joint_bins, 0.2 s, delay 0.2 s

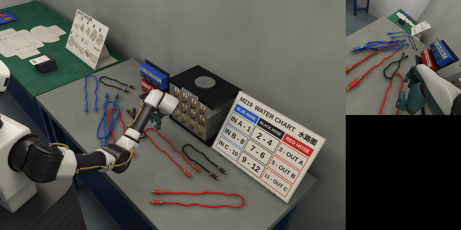R joints 50 7 74 39 -101 -47, 608 -190 967, -3 2 -100, 53 85 0, 14, tips 17 26 106, 17 68 108, 6 43 74, -10 40 66, -22 39 60. Torso joints 363. Base. Camera -372 -868 2010, 67 39 -64, 51 -86 1

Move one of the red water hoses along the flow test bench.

128 128 127 128 128 128 38 128 128 128 128 128 128 128 128 128 128 128 128 128 128 128 128 135 123 141
